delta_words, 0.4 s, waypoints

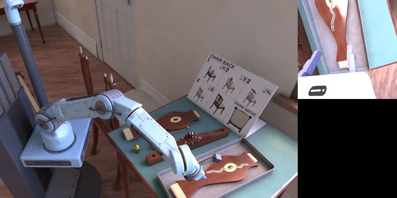R 200 805 540, 52 83 23, 39 1 -92, 72. Base. Camera 1645, 0 62 78, 100 0 0

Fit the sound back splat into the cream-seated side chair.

R left 12 up 29 near 6 cw 2 close 1 B500500500
